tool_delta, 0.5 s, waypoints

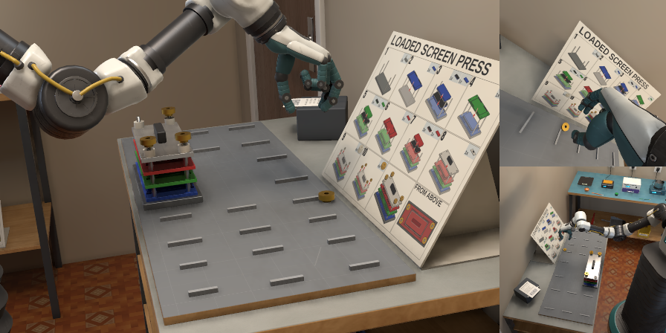R 77 288 1172, 0 100 0, 99 0 13, 41, tips 15 19 124, 23 75 125, 6 75 125, -10 40 66, -21 39 60. Base. Camera 1327, -2 32 95, 100 7 0

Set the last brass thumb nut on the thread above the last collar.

R473521583500501468501t500500500i500500500m500500500r500500500l500500500 B500500500
